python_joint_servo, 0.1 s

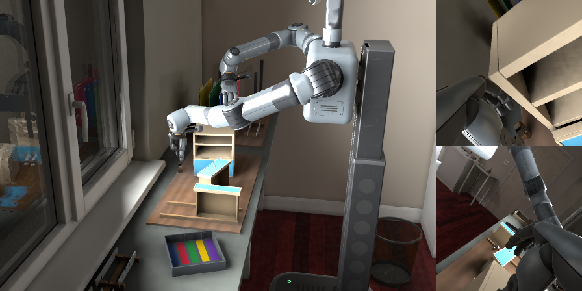R joints 50 88 -57 121 140 -57 -76, 423 -167 274, -5 25 -97, -17 95 26, 72, tips 17 3 124, 28 91 125, 6 91 125, -13 40 66. L joints 62 12 -70 52 82 -42 -28, 632 -103 89, 0 0 -100, -34 94 0, 46, tips 17 -16 123, 26 -78 125, 6 -78 125, -13 -40 67. Torso joints 720. Base. Camera 99 1905 967, 17 -91 -37, -98 -18 1
right.servo_j([0.876, 1.542, -0.990, 2.105, 2.449, -0.990, -1.331])
right.gripper.move(0.072)
right.move_thumb(0.017, 0.003, 0.124)
right.move_index(0.028, 0.091, 0.125)
right.move_middle(0.006, 0.091, 0.125)
right.move_ring(-0.013, 0.040, 0.066)
left.servo_j([1.087, 0.202, -1.217, 0.915, 1.435, -0.727, -0.486])
left.gripper.move(0.046)
left.move_thumb(0.017, -0.016, 0.123)
left.move_index(0.026, -0.078, 0.125)
left.move_middle(0.006, -0.078, 0.125)
left.move_ring(-0.013, -0.040, 0.067)
torso.move(0.720)
base.move(0.000, 0.000, 0.000)

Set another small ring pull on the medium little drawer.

right.servo_j([0.876, 1.542, -0.991, 2.104, 2.449, -0.991, -1.331])
right.gripper.move(0.071)
right.move_thumb(0.017, 0.002, 0.124)
right.move_ring(-0.013, 0.041, 0.066)
left.servo_j([1.082, 0.161, -1.216, 0.845, 1.435, -0.702, -0.510])
left.move_middle(0.006, -0.077, 0.125)
